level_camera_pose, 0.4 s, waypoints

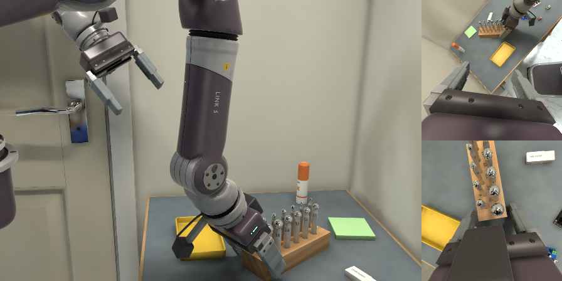R 81 401 640, 44 83 34, 62 -1 -78, 78. L -144 162 838, 63 73 -26, -70 39 -60, 94. Camera 1233, 0 29 96, 100 0 0
R520600410544583534562499422078 L464541459563573474430539440094

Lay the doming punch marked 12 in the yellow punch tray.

R519584407540583538569500428078 L464540459563573474430539440094
